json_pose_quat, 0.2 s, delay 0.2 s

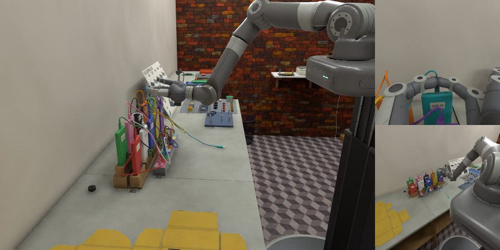R 749 -368 1031, 98 -19 5, -19 -98 -8, 0, tips 0 -12 158, 30 123 158, 0 8 161, -30 121 161. Base. Camera 583 951 1338, 0 -94 -34, -100 1 -1
{"arm": {"position": [0.749, -0.368, 1.031], "rotation": [0.042, 0.682, -0.092, 0.724], "gripper": 0.000, "thumb": [0.000, -0.012, 0.158], "index": [0.030, 0.123, 0.158], "middle": [0.000, 0.008, 0.161], "ring": [-0.030, 0.121, 0.161]}, "base": [0.000, 0.000, 0.000]}

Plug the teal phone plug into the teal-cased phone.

{"arm": {"position": [0.749, -0.368, 1.018], "rotation": [0.042, 0.684, -0.093, 0.723], "thumb": [0.000, -0.002, 0.152], "index": [0.030, 0.126, 0.155], "middle": [0.000, -0.011, 0.148]}}
